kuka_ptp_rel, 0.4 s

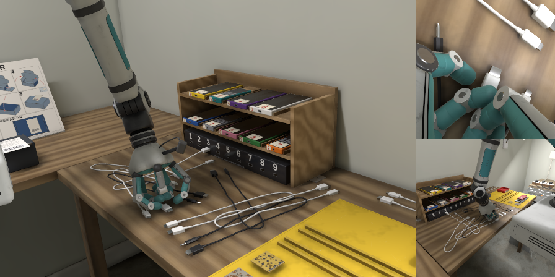R joints -15 38 125 130 -35 84, 458 -5 -1, 2 -45 -89, -92 34 -19, 24, tips 0 -30 133, -21 7 91, 10 12 130, 14 0 116, 11 -10 115. Torso joints 677. Base. Camera 159 -779 459, 45 82 -34, 86 -50 -7

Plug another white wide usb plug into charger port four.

PTP_REL {A1 -0.47, A2 -0.42, A3 1.58, A4 -3.79, A5 1.44, A6 1.02}
GRIP(9.0)
